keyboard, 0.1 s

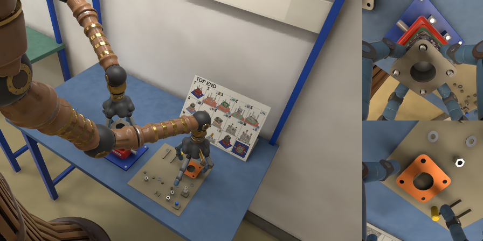R 147 1054 804, 0 100 0, -85 0 53, 103, tips 0 -61 179, 143 0 160, 0 61 179, -146 0 157. L -196 936 900, 0 100 0, 54 0 84, 80, tips 0 51 178, 50 1 178, 0 -48 178, -49 0 178. Base. Camera 1108, 6 69 72, 100 -9 0

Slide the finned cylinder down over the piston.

L> f3 x15
